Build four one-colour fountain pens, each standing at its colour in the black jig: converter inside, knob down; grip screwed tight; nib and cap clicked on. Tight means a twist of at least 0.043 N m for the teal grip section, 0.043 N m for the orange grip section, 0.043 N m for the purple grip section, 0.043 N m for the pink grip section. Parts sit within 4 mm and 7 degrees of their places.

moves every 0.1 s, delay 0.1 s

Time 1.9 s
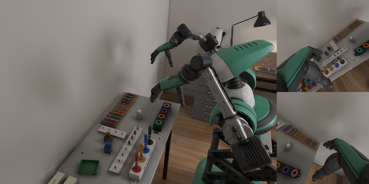C532 R533632535501600500409501541096t515488623i521606624m504606625r487607622l472604602e610616582 L529623431499600500591501459096t515512623i521394624m504394625r487393622l472396602e588632369

hold
R501498500 L501498500
R502493500e500496499 L502493499e500495499
R502486499500500501500e501491498 L502487499500500501500e501489498
R503481499e503484497 L503482499e503482497
R502479499e503481497 L503480499e505477497
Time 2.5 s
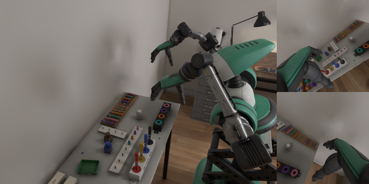C532 R533629535500600500409501541096t515488623i521606624m504606625r487607622l472604602e610614581 L530620431499600500591501459096t515512623i521394624m504394625r487393622l472396602e588629369

R502475499e504477495 L502475500e507471497
R501472499e504475494 L501472500e508467498
R500473500e505475494 L500473500e508468498
R500477501e506476495 L500477500e507472497
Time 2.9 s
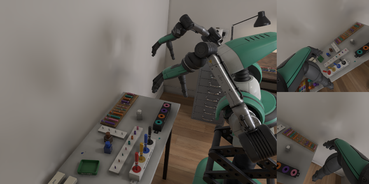C532 R534618534500600500409500541096t515488623i521606624m504606625r487607622l472604602e612605579 L531610430499600500591501459096t515512623i521394624m504394625r487393622l472396602e591617368

R500480501e506478496 L500479500501500501500e506474497
R500479500501500501500e506477496 L500479500e507474497
R500479500e505477496 L500479500e506473497
R500477500500500500500e505476495 L500478500e506470499
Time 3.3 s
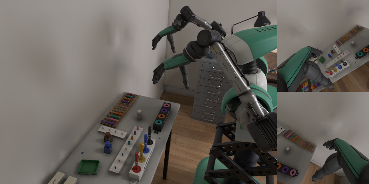C532 R534608534500600500409500541096t515488623i521606624m504606625r487607622l472604602e614595577 L531600430498600501591502459096t515512623i521394624m504394625r487393622l472396602e594606367

R500478500e505477495 L500478500500500500500e505471499
R500479500e505477495 L500478500e505472499
R500480500e505478496 L499479500e505473499
R500480500e505478496 L500480500e505473499
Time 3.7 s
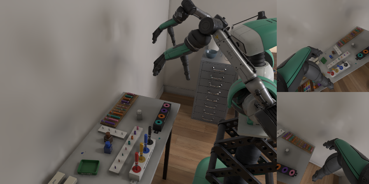C532 R534599534500600500409500541096t515488623i521606624m504606625r487607622l472604602e616585575 L531591430498600501591502459096t515512623i521394624m504394625r487393622l472396602e596594366

R500479501e504478496 L500480501500500500500e505473499
R499478501e504478496 L500478501e504472499
R499478501e504477495 L499478501e504472499
R499478500e504477495 L499477500e504472500
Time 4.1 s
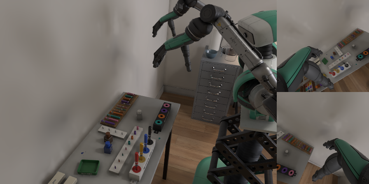C532 R534590534500600500409500541096t515488623i521606624m504606625r487607622l472604602e618576573 L530583430498600501591502459096t515512623i521394624m504394625r487393622l472396602e598582366

R500479500e504478495 L500478500e504473500
R500480500e503479496 L500479500500500500500e504475500
R500480500500500500500e503480496 L499480500e503475500
R499481500e502480496 L499481500e503476500
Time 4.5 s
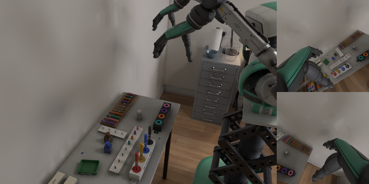C532 R533582534500600500409500541096t515488623i521606624m504606625r487607622l472604602e619567571 L530574430498600501591502459096t515512623i521394624m504394625r487393622l472396602e600571366

R499481501e502480496 L500481501e502476500
R499481501e502480497 L500481501e501476500
R500482501e502480497 L499481501500500500500e501477499
R500485500e502481499 L499485500e500480498
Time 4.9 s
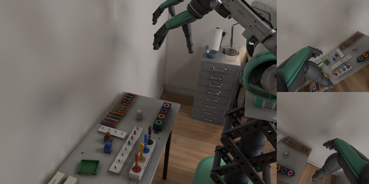C532 R533574535500600500409500541096t515488623i521606624m504606625r487607622l472604602e620559570 L530566431499600500591501459096t515512623i521394624m504394625r487393622l472396602e601561366

R499491500500500499500e501488499 L499491500500500499500e499487498
L499496500
hold
hold
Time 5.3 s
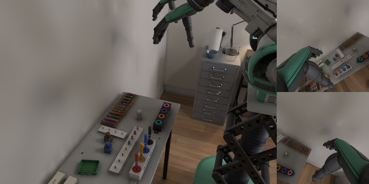C532 R533570534501600500409501541096t515488623i521606624m504606625r487607622l472604602e621553569 L530561431500600500591500459096t515512623i521394624m504394625r487393622l472396602e601555365

hold
R501498500
hold
B500501497
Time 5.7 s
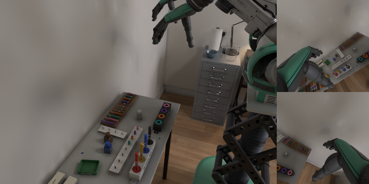C532 R533570535501600500409501541096t515488623i521606624m504606625r487607622l472604602e621554569 L529562431500600500591500459096t515512623i521394624m504394625r487393622l472396602e601555366

B499504488
B497509477
B496514466
B496518456
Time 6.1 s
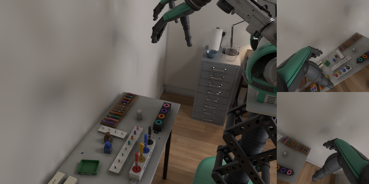C532 R534570537501600500410501544096t515488623i521606624m504606625r487607622l472604602e623554569 L528561434500600500590500456096t515512623i521394624m504394625r487393622l472396602e597555366

B495521446
B494524437
B494527430
B494529425
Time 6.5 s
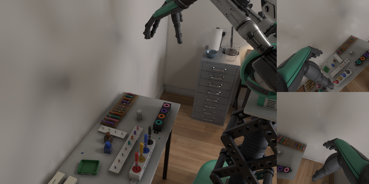C532 R543570545501600500418501557096t515488623i521606624m504606625r487607622l472604602e636554563 L521561443500600500582500443096t515512623i521394624m504394625r487393622l472396602e580555367

B494531421
B494532417
B494533416
B493532417
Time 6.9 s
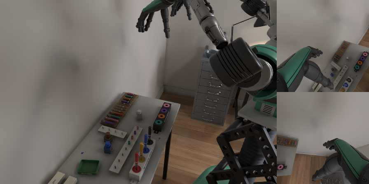C532 R559570556501600500432501574096t515488623i521606624m504606625r487607622l472604602e653554553 L515561461500600500568500426096t515512623i521394624m504394625r487393622l472396602e554555373

B493531419
B493530422
B494529427
B495526433
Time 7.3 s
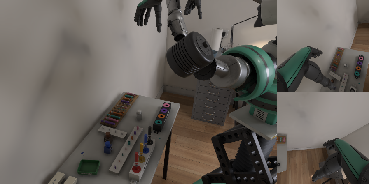C532 R577570562501600500451501587096t515488623i521606624m504606625r487607622l472604602e668554538 L512561481500600500549500413096t515512623i521394624m504394625r487393622l472396602e530555386

B495523441
B495519450
B496515461
B497511471
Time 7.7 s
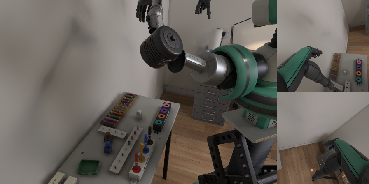C532 R590570565501600499467501594096t515488623i521606624m504606625r487607622l472604602e676554524 L512562496500600500533500405096t515512623i521394624m504394625r487393622l472396602e514555399

B498507482
hold
hold
hold
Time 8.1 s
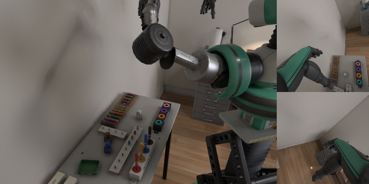C532 R596570565501600499473501596096t515488623i521606624m504606625r487607622l472604602e679554520 L514561501500600500527500404096t515512623i521394624m504394625r487393622l472396602e509555404

hold
hold
hold
hold
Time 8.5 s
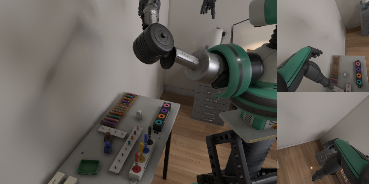C532 R596570565501600499473501596096t515488623i521606624m504606625r487607622l472604602e678554520 L514561501500600500527500404096t515512623i521394624m504394625r487393622l472396602e510555404

Li499500500m500508500r500503501
Li497500500m500530494r500525500l501510505
Li495500500m501553474r501555484l504540505
Li495500500m502551453r502559458l507562483
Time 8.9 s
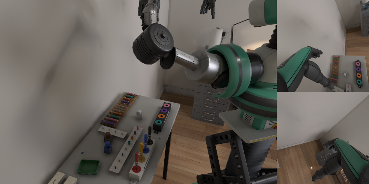C532 R596570565501600499473501596096t515488623i521606624m504606625r487607622l472604602e678554520 L514561501500600500527500404096t515512623i520394624m504405625r487401623l472398603e510555404

Lm502530457r502538446l506552457
Lr502513462l503524456
Ll500502473
Lr500499497l500500493
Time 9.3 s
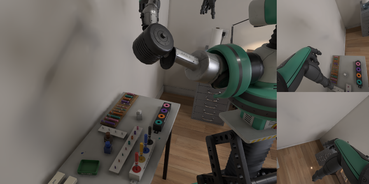C532 R596570565501600499473501596096t515488623i521606624m504606625r487607622l472604602e678554520 L514561501500600500527500404072t515512623i515395624m506456576r490460570l479462570e510555404

Lr500500499l501500498
Lr500500499l501500498
Lr500500499l501500498
Ri501500500r500495501 Ll500500499
Rm501500500r500472499l501485506
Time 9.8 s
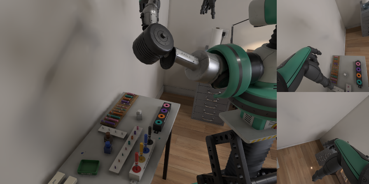C532 R596570565501600499473501596096t515488623i521606624m504606625r487607622l472604602e678554520 L514561501500600500527500404072t515512623i515395624m506457575r490460566l479461560e510555404

Ri502500500m502500500r501440477l505454502
Rr502442452l507437477
Rr505467448l506453454
Rr503492468l504482458
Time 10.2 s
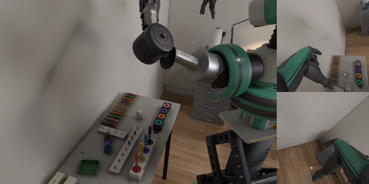C532 R596570565501600499473501596096t515488623i523605624m506606625r490542587l477546594e678554520 L514561501500600500527500404072t515512623i515395624m506457575r490460566l479461560e510555404

Rr500499492l500499479
Rr500500498l501500496
Rr499500498l501500497
hold
Rl500501498
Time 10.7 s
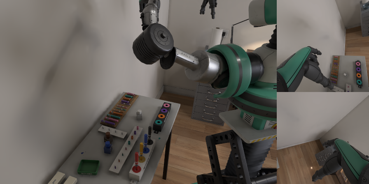C532 R596570565501600499473501596096t515488623i523606624m506606625r490540568l479538562e678554520 L514561501500600500527500404072t515512623i515395624m506457575r490460566l479461560e510555404

hold
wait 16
Rt500504501i501493501m500496500 L496506502500502500500t500496501i500510502
Rt500510501i501487501m500490500 L490515505500503500500t500490502i500516502
Rt500511501i500486501m500488500 L483530508500505500500t500489501i500516501
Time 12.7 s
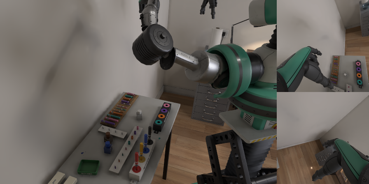C532 R596570565501600499473501596096t515490624i524601625m506604625r490540567l479539560e678554520 L513563501500600500525500403067t515510624i515400625m506457575r490460566l479461560e509555404

Rt500513500i500488500m500488500 L479543511500507500500t500487500i500511500
Rt500512500i500489500m500488500 L478552511500508500500t500490500i500511500
Rt500513500i500489500m500488500 L478555510500507500500t500489500i500512500
Rt500513500i500489500m501488500 L483552509500507500500t500488500i500506500e483583528
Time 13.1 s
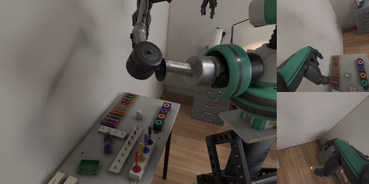C532 R595570565501600499473501596065t515506624i524584626m506588625r490540567l479539560e678554520 L504581506500600500516500401043t515495625i515418626m506457575r490460566l479461560e503569407

Rt500512500i500488500m501488500 L486546509500506500500t500489500i500505500e492581529
Rt500510500i500488500m500488500 L486546508500505501500t500501500e501562520
Rt500509500i500494500m500489500 L484550507500505501500t500495499i501511498m500500498r500500499l500499498
Rt500508500i500496500m500495500 L484558507500506501500t500499500i500501500m500500499r500499500l500499499
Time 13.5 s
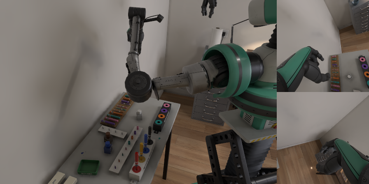C532 R595570565501600499473501596036t515520624i524570626m506573625r490540567l479539560e679553520 L498601510500600501508501400031t515487625i515424626m506457575r490460566l479461560e500599417

Rt500503500m500496500 L482559508500506500500t500496500r500500501
Rt500499500m500499500 L482561509500506500500t499498500m500500501r500500501l500500501
Rt500506499i499495499m500495499r500501498l500500499 L482560509500506500500t500498500
Rt500502500i500499500m500499500r500501500l501500500 L483560509500507501500
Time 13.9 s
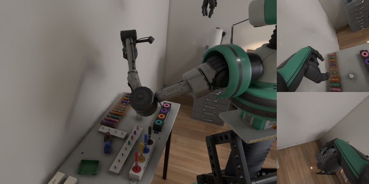C532 R596570565501600499473501596028t515524624i524568626m506568625r490540566l479539560e678554520 L491626514501600500499500400027t515483624i515425626m506457574r490460567l478461560e504616417

Rt500506499i500497499m500497499r500500499l500500499 L483560509500507501500
Rt500499500i500502500m500502500r500500501l500500501 L483561509500507500500
Ri500502500 L482561509500507500500
L482561509501508501500
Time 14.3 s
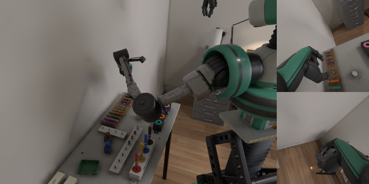C532 R596570565501600499473501596022t515528624i523566625m506566625r490540566l478539560e678554520 L484652518501600500488500401026t515482624i515425626m506457574r490460567l478461560e508624419

L482561509501509501500
Rl501500500 L482560509501510500500
L481557510501511500500
L483551509500512501500
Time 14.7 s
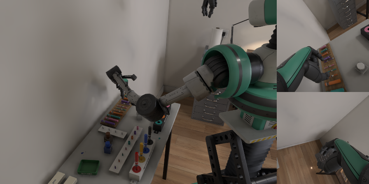C532 R596570565501600499473501596025t515527624i524567625m506568625r490540567l479539560e678554520 L477678522501600500475500403026t515482624i515425626m506457574r490460567l478461560e511630427

L488536507500510501500
L492521505501507501500
L496509502
hold
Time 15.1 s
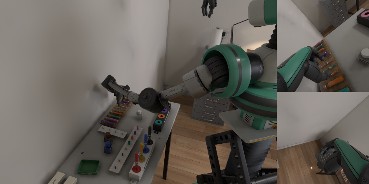C532 R595570565501600499473501596025t515527624i524567625m506568625r490540567l479539560e678554520 L472691524501600500463501407026t515482624i515425626m506457574r490460567l478461560e514631441

hold
hold
hold
hold
R500501500
